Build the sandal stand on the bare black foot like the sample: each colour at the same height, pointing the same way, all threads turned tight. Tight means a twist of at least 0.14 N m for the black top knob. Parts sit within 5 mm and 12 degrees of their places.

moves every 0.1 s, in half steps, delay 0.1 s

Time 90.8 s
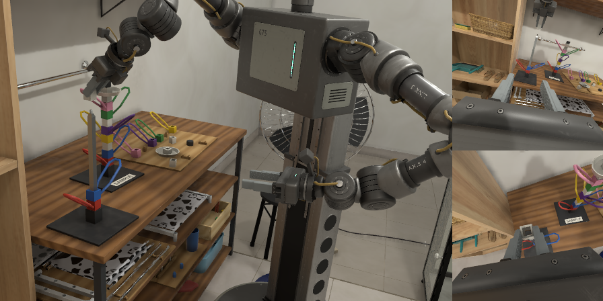C520 R412574548440575527541500591023e460490579 L518607500406508533533500594054e626559455

R503532502
R501540503
R500540500
R500542500
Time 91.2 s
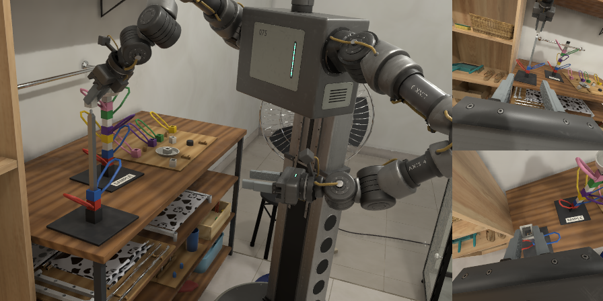C520 R412580548440575527542500591023e459493578 L518607500406508533533500594054e626559455

R500546500
R502562501
R500580500
R499598502e493570474
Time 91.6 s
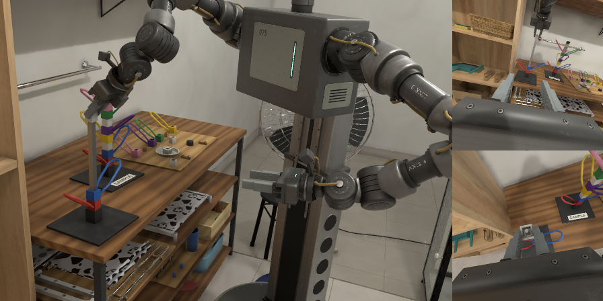C520 R413592548440575527542500591023e456500576 L518607500406508533533500594054e626559455

R499606502e491578477
R500612500e483598482
R503612499
R500612500e490604489
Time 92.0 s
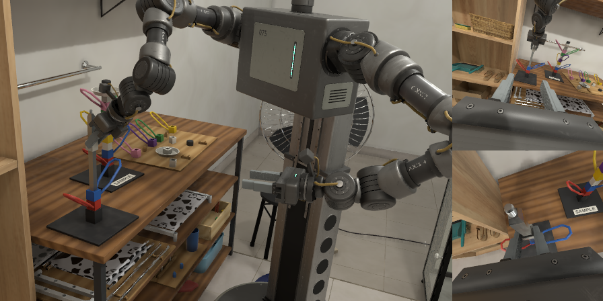C520 R412614548440575528542500591023e454516572 L518607499406508533533500594054e626559455

R500608500e488608497
R501598503e491604504
R501582503e496588507
R500558500e502562504
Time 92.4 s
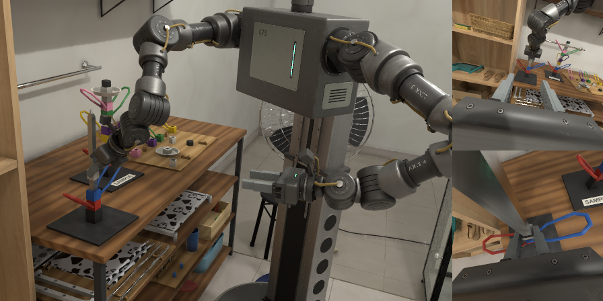C520 R412635548440575528542500591023e452538571 L518607499406508533533500594054e626559455

R500536500e501544503
R500516500
hold
hold
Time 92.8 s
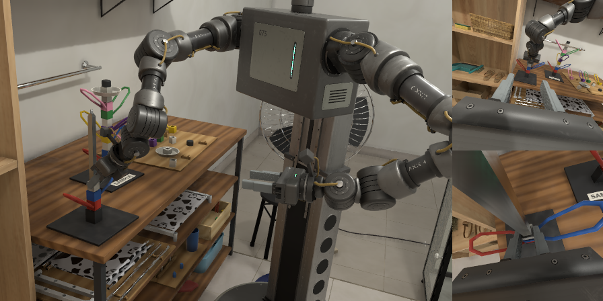C520 R412642548440575527542500591023e452548572 L518607500406508533533500594054e626559455

hold
R500500500500500500514
hold
hold
hold
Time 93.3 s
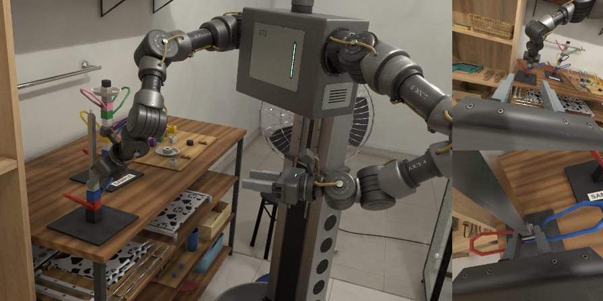C520 R412642548440575527542500591034e452548572 L518607500406508533533500594054e626559455

R503496499500500500509
R518478495
R539462494
R564466519497498493500
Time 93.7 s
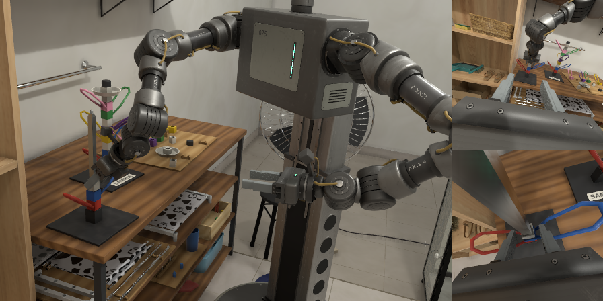C520 R414640547440575527542500591046e452546571 L518607500406508533533500594054e626559455

R578484549495498490500e473444521
R578502578493498486500e464452527
R572514591493498486500e470460528 Le502500501
R565522599492500483500e466476535
